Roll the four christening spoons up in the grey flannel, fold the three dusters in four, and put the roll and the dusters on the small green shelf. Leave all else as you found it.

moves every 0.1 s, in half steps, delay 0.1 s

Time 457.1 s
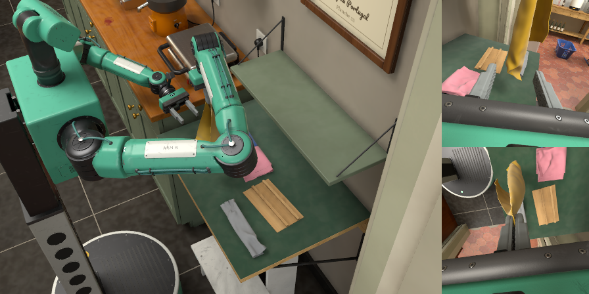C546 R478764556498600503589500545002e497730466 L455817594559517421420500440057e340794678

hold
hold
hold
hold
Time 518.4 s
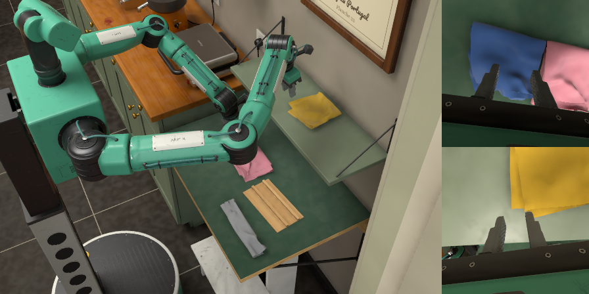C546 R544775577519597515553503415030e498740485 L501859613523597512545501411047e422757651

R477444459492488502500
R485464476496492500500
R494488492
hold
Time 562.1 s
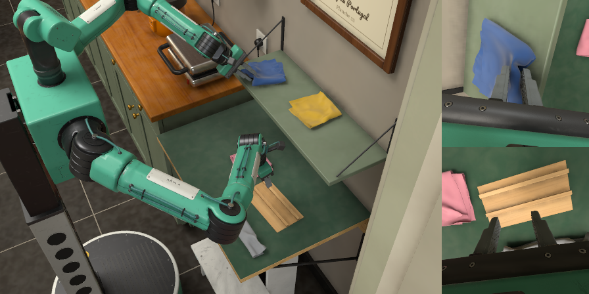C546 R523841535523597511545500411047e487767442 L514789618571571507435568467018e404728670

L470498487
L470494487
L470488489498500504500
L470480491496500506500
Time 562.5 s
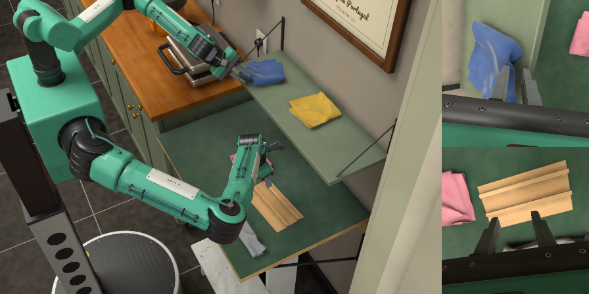C546 R523841535523597511545500411047e487767442 L509788615570571506435568467018e402728671

L472470495496500506500
L478464502494496506500e490476502
L484458506488488504500e490478502
L486450510484484504500e486478504
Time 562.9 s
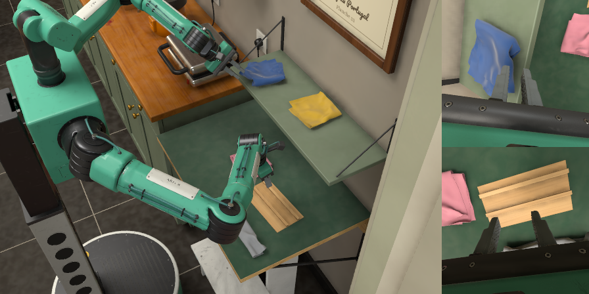C546 R523841535523597511545500411047e487767442 L504781615567574505433564462018e399724673

L486444514484482504500
L486436516484482504500
L486428520484482504500
L488440516488486504500
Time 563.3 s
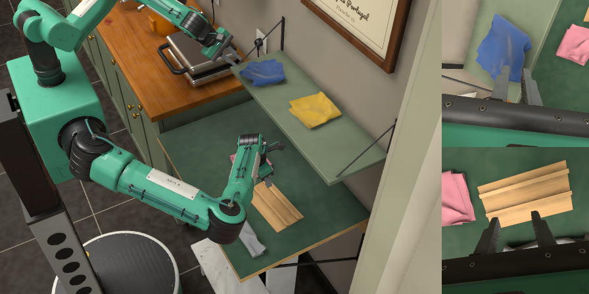C546 R523841535523597511545500411047e487767442 L501769618565576504437556446018e395719674

L492470508494494502500
L496492502498498500500
hold
L498500500
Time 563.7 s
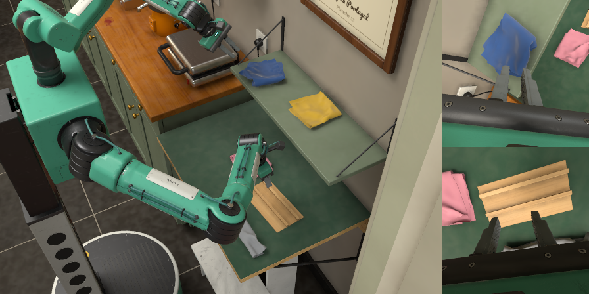C546 R523841535523597511545500411047e487767442 L500763619564577504440553440018e392716675

R492500516 L500496502498494502500
R485504544502500500500 L502490504492484506500
R483508564 L504486506488476510500
R483510568 L506488508486474510500
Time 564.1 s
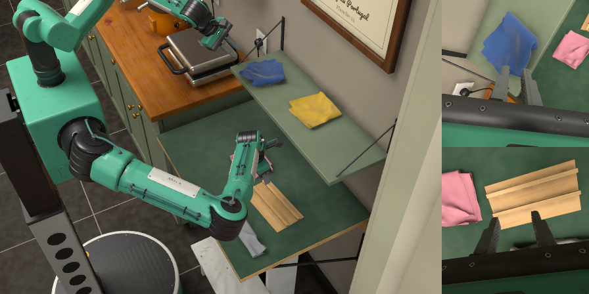C546 R521842541523597512545501411047e488768445 L501762620561579506443548433018e393716674

R481510564502500500500e515514558 L506488508486474510497e518488484
R481510562e513510558 L506486506486474510500
R481510560502500500503 L506484504486474510500
R483510558 L506488504486474510500
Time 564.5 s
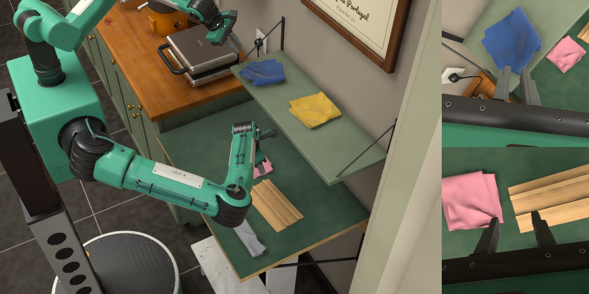C546 R518845555522597513545502411048e491772458 L503759621553584508455536419015e397713671

R483512554502500500500 L508490506488474510497
R485512550 L508492506488474510500
R485512548502500500500 L508492506488474512500
R485514548500500500500 L508492504488474512500
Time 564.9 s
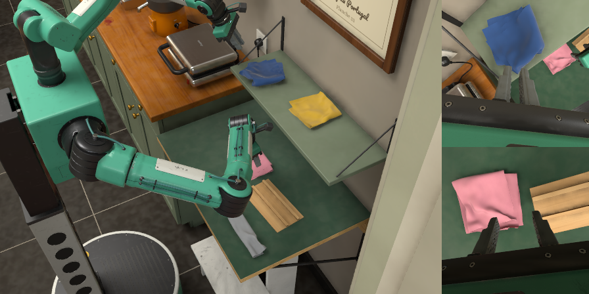C546 R515848567522597514545503411050e492776469 L505758623544589509470524408012e401712668

R485514544498500498500 L508492504490474512500
R485514544496500498500 L510492504492474514500
R487514542496500498500e499504556 L510494504492474514497
R487516542496500498500 L510494504492474514500
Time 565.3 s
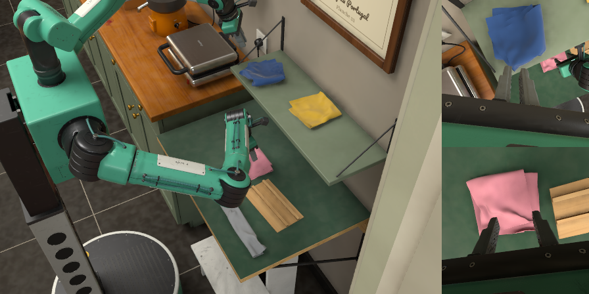C546 R512852577522597512545500410050e491779479 L508756624533594509487514402012e406712663

R487516540496500496503 L510494504492474514500e531494467
R485518540 L512494504492474512500
R487516536496500498500 L512494502494474512500
R487516534496500498500 L512494502492474514500
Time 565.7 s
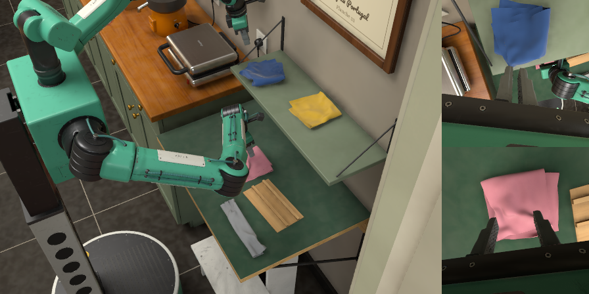C546 R510856586524597509544497410053e490781490 L511756625522597508506507400009e412710657

R489518534496500498500 L512494502492472514503
R489520532496500498500 L514496504492472514503
R489520530496500496500 L514498502492474514496
R489520526496500496500 L512498502492474512500
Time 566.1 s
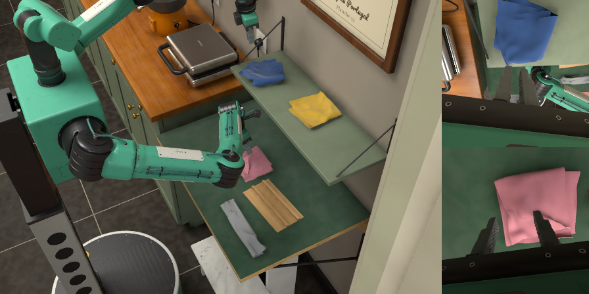C546 R508861594526597506544493411053e487783500 L514755626509599505526502403012e418711649

R492514518 L508498500494480510500
R496504508 L502498500
hold
hold
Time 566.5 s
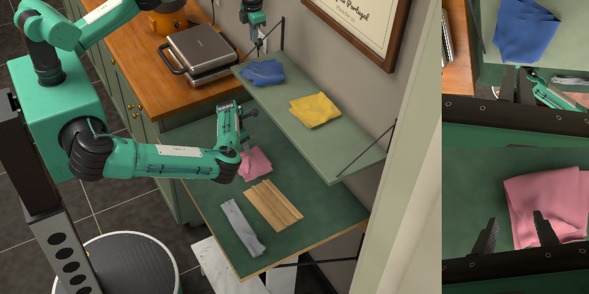C546 R507864597527596504544491411053e485785506 L516755627503600501537500407005e423713643

hold
hold
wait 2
R498500496
R500500496 L498496498
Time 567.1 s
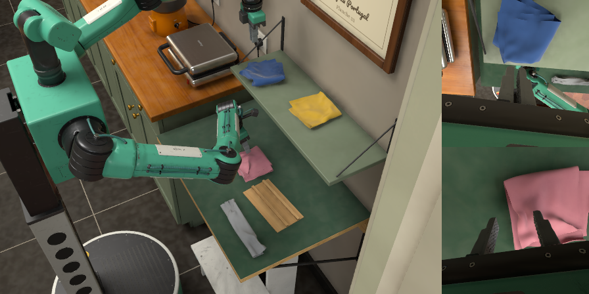C546 R507864597527596504544492411053e485785506 L516755627503600502537501407005e423713643

hold
hold
hold
R496508494 L496504502500512502504
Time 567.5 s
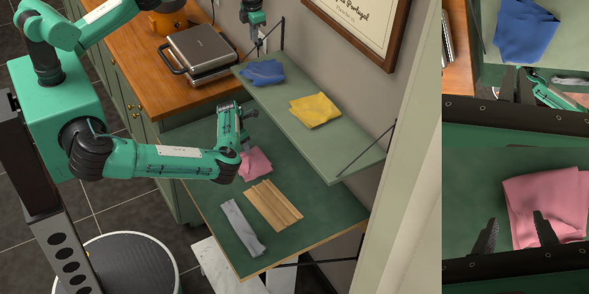C546 R507864597527596504544492411053e485785506 L516755627503600502537501407005e423713643

R496520490498500500497 L498510506500524504505
R498526488 L500512506502530506500
R498524490 L500512506502530506500
R498518492e496504504 L500512506500530504500
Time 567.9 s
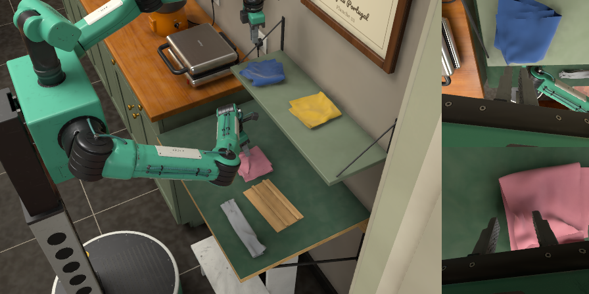C546 R507868595527596503544491411050e484787505 L517757628500600502522502403010e425715642

R498510498 L498510508500528504504
R498506500 L498510508502528504500
R496508498 L498512508502530504503e514508480
R498508498 L498512506500530506500
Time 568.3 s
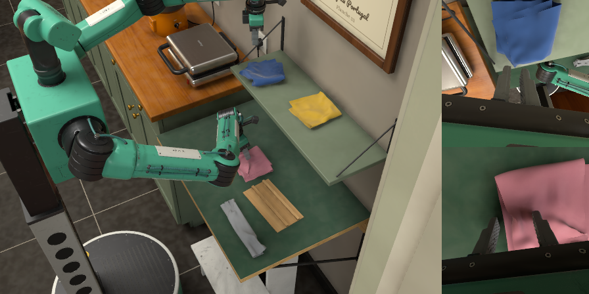C546 R507871595527596503544491411050e484788506 L517759630497600503500503400014e426717640

R498506500 L498512506500530506500
L500514508500530504500
R498504498500500500497 L500514510502528504504
R500504496 L498514508502528504500
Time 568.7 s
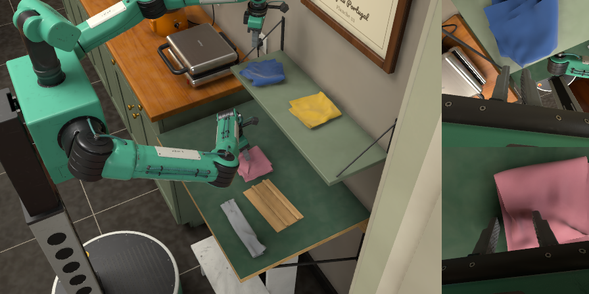C546 R506872595527596504544491411050e483788506 L517763631494600503477502403017e428719638

R502504494498500498495 L498512506500530504500
R502504492 L498512508500530506500
R502504492498500498497 L500514508502530506504
R504504490 L500516508504530504500
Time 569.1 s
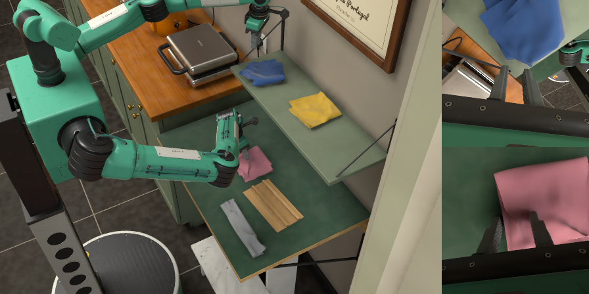C546 R506872595527596504545491411042e484788505 L518766634491599505456501410021e430721636

R504504490496500500496 L498514506504528502500
R504504490 L498514506504530500500
R502504490496500498496 L498514506504530500504e502504498
R504502488 L498516508506530502500e504504494
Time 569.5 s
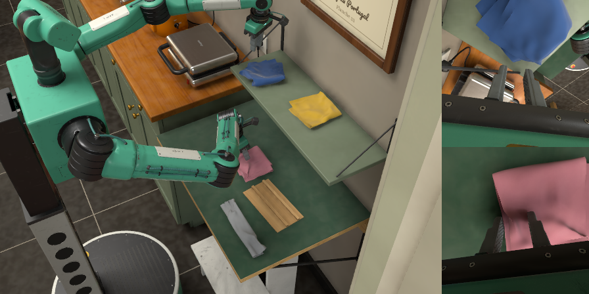C546 R507872594527596504545491411037e484788505 L518769636490599510436502423025e430723636

R504502488496500498494 L498514508506528502500e506506494
L500516506504528502500
R502502492496500498495 L498514506504530500503
R504502490 L498516506504530500500
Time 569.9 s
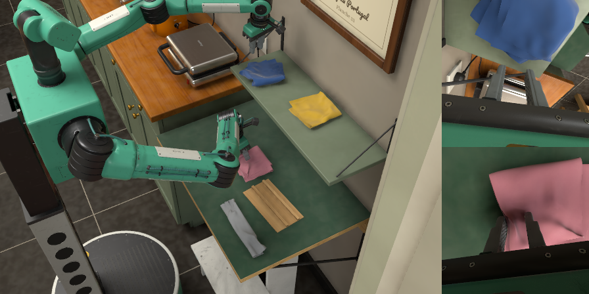C546 R507872593527596502545489411028e484788505 L518773638492598516421503439029e430723637

R504502490496502498495 L498516506504530502500
R504502490 L498516506506528502500
R502502492498500498494 L498518508506528502504
R502502490 L498518508504530502500
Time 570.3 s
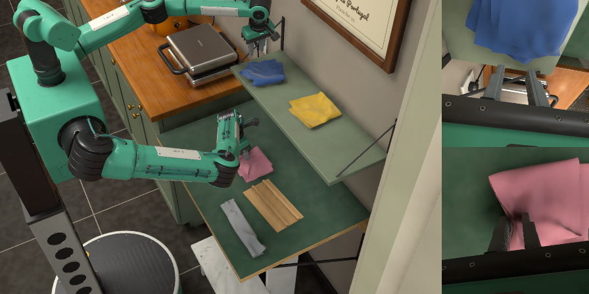C546 R508872592528596501544488411020e484788505 L519777639495598521409504459032e429724640

R502500490500500500493 L498516506504530502500
R504500488500500500493 L498516506504530500500
R502500490 L498516506504528500500e498504506
R500500492498500500495 L498510504502516500500
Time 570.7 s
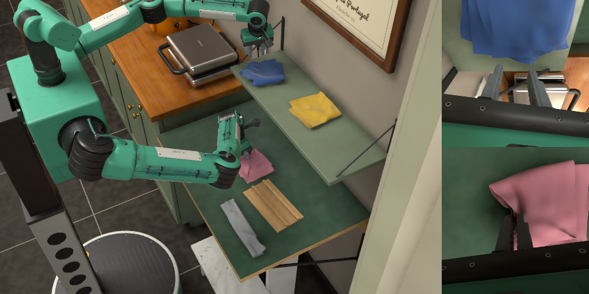C546 R509872590529596501544487411006e484788503 L519781641499597525402503481036e427726643

L498500500
R498502498500500500500 L498498498500500500500
hold
hold
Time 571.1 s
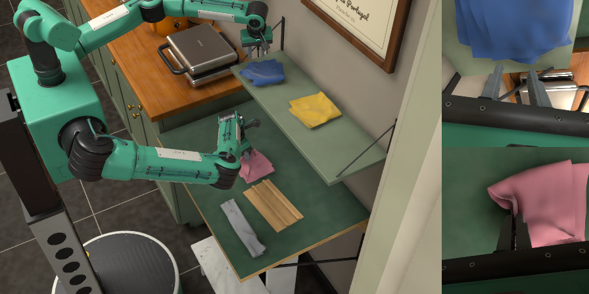C546 R509872590529596500544487411004e485788503 L519783642500597526401503488036e426726644

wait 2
L498510498
L498520498
L498524498
L498524498500498500500
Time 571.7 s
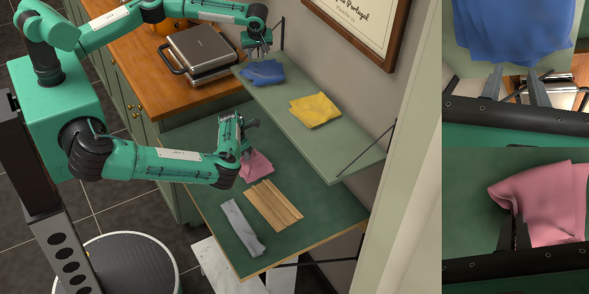C546 R509872590529596500544487411004e485788503 L519785642500597526401503488036e427727644

L496518498
L496510498
L498506500
L498506500
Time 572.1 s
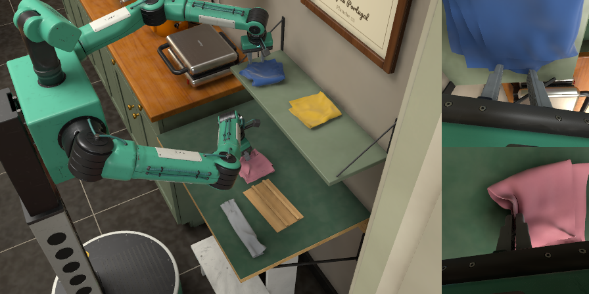C546 R509872590529596500544487411004e485788503 L519789641500597526401503487036e427729644

L498508498
L496508498
hold
hold
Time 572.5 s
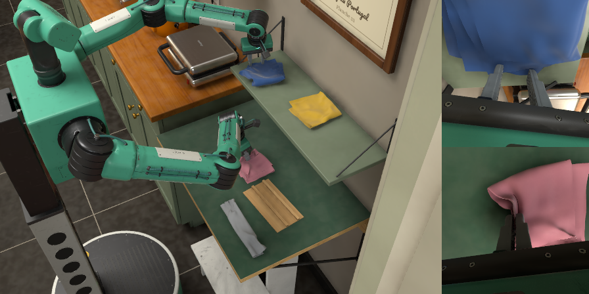C546 R509872590529596500544487411004e485788503 L519791641500597526401503487036e427730644

hold
L500498500500496500506
L500498502500492500511
L500500502500490500500
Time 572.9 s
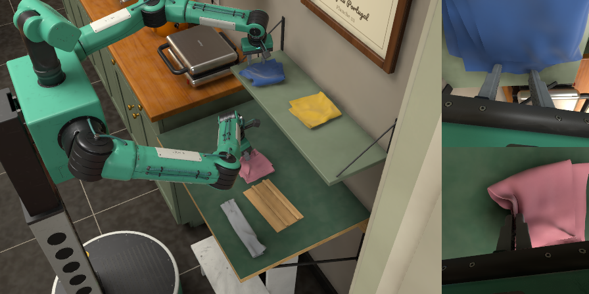C546 R509872590529596500544487411004e485788503 L519791642499597526401503485048e427730644

L500500502500490500505
L500498502500490500500
L500498502500490500505
L502498502500488500500
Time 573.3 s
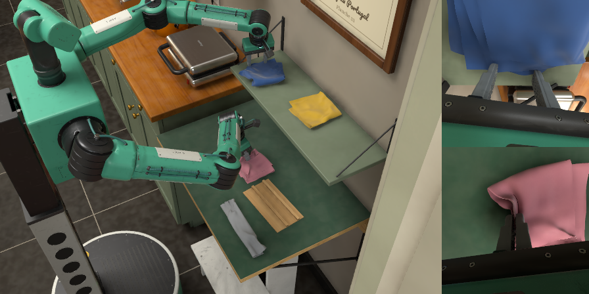C546 R509872590529596500544487411004e485788503 L520791642497597525403503478058e429731642

L502498500500490500505
L500498502502492500500
L500498504502494500505
L500498502500494500500
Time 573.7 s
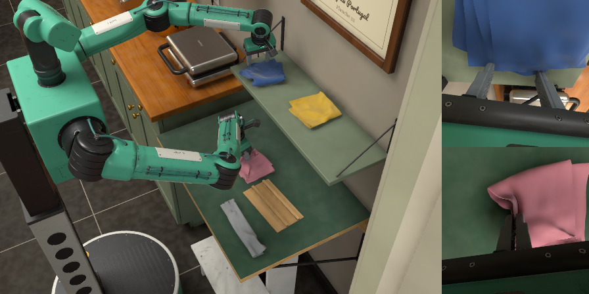C546 R509872590529596500544487411004e485788503 L520792643495597526404503471068e430732639

L500498500500494500505
L500498502500496500500
L500498502500496500505
L502498502500494500500
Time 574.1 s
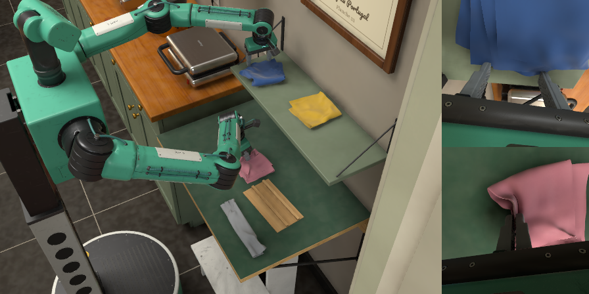C546 R509872590529596500544487411004e485788503 L521791644494597525406502467078e431733637

L500498502500494500500
L498500500
hold
hold
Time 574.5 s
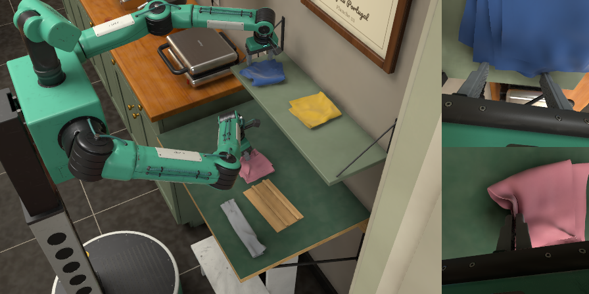C546 R509872590529596500544487411004e485788503 L522792644493597525407502464077e432734635

hold
L496488498
L496478498
L496478500
L496484500500500500490
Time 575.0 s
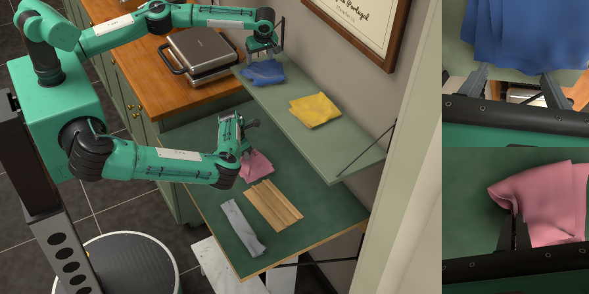C546 R509872590529596500544487411004e485788503 L522790644493597525407502464077e432733635

L496488498500506500500
L494492496500512500491e498492500
L490496494500514500500
R498502498 L488496492500514500490
